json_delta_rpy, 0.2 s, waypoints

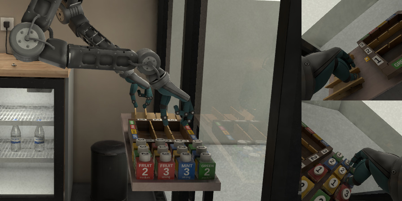R 358 -303 166, 0 0 -100, 99 17 0, 42, tips 15 18 124, 24 75 125, 6 76 125, -10 40 66. L 291 227 92, 2 0 -100, -100 4 -2, 21, tips 15 -29 124, 24 -65 126, 6 -64 125, -10 -40 66. Base. Camera 116 -1829 582, 10 97 -22, 99 -10 4

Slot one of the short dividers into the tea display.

{"right": {"position": {"x": 0.0, "y": -0.1, "z": 0.0}, "rotation": {"roll": -0.1, "pitch": 0.0, "yaw": 0.0}, "thumb": {"thumb_x": 0.2, "thumb_y": 0.6, "thumb_z": 0.1}, "index": {"index_x": 0.0, "index_y": 0.1, "index_z": 0.0}, "middle": {"middle_x": -0.5, "middle_y": -0.1, "middle_z": 0.0}, "ring": {"ring_x": 0.0, "ring_y": 0.3, "ring_z": 0.4}}, "left": {"position": {"x": -6.7, "y": 50.9, "z": -1.7}, "rotation": {"roll": 0.3, "pitch": 0.4, "yaw": -0.4}, "thumb": {"thumb_x": 0.1, "thumb_y": 0.0, "thumb_z": 0.0}, "index": {"index_x": -0.1, "index_y": -0.7, "index_z": 0.1}, "middle": {"middle_x": -0.9, "middle_y": 0.4, "middle_z": 0.0}, "ring": {"ring_x": 0.0, "ring_y": -0.3, "ring_z": -0.6}}, "base": {"forward": 0.0, "left": 0.1, "turn_left": 0.0}}
